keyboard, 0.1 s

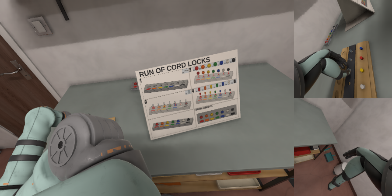R 408 239 -81, 0 100 0, 88 0 47, 81, tips 13 -10 103, 18 89 104, 3 90 105. L -327 474 336, 0 100 0, -64 0 -77, 12, tips 13 -27 104, 20 -52 106, 6 -52 105. Base. Head 62 39. Camera 517, -9 68 73, 99 13 0

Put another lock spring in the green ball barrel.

-
